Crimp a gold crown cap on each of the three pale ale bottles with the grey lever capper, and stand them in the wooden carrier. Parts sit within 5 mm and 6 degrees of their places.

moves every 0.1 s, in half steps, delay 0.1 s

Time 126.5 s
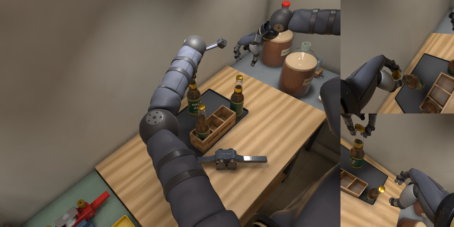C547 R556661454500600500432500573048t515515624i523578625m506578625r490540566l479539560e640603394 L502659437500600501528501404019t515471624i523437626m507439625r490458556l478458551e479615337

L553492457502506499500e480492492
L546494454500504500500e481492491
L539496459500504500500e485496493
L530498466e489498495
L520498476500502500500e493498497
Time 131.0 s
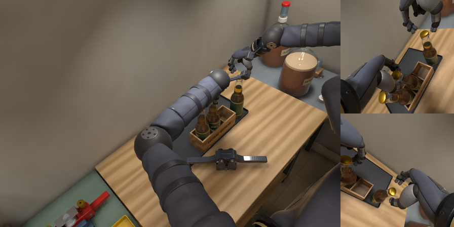C547 R551673450500600500431500573048t515515624i523578625m506578625r490540566l479539560e637608396 L519681423502600502523501403032t515478625i523430626m506432625r490458556l478459551e474626334

L500454500i501496500r500500504l500501505
L499434498502500499500r500500504
L503426493l500500502e489456498
Re497490500 L514446472500498497500r500500502e485468493
L528478450499496496500t500499500r500500502l501500502e484490492
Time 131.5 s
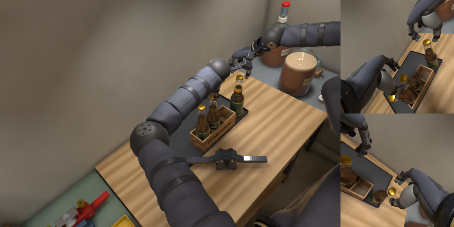C547 R551673450500600500431500573048t515515624i523578625m506578625r490540566l479539560e637608396 L519668422503600503523502403050t515486625i524421626m506421625r490459564l478461558e472619334

L536514434e482512489
L540536426499498496500r500501501e481520487
L542546425499498496500
L543544427499498496500
L542544425500498497500
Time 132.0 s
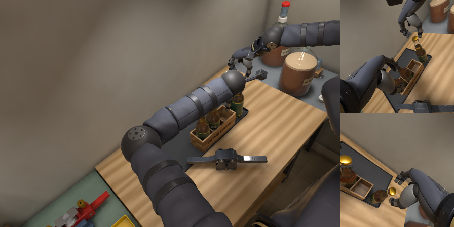C547 R551673450500600500431500573048t515515624i523578625m506578625r490540566l479539560e637606396 L529671405506600503526502403049t515485625i524421626m506421625r490460566l479461560e467622331

L538538430500498497500
L530532446499498498500e504520499
L522524462499498498500e506512501
L512512479
L506506491
